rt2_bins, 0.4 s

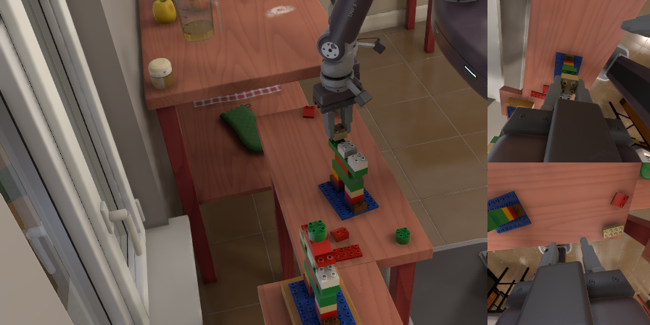R 332 -193 910, 0 0 -100, 10 -100 0, 45. L 386 -44 936, 0 0 -100, -98 -19 0, 30. Base. Camera 656 958 1759, -4 -75 -65, -98 15 -12

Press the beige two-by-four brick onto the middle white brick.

0 122 102 115 129 128 69 133 128 128 126 128 128 128 200 128 128 128
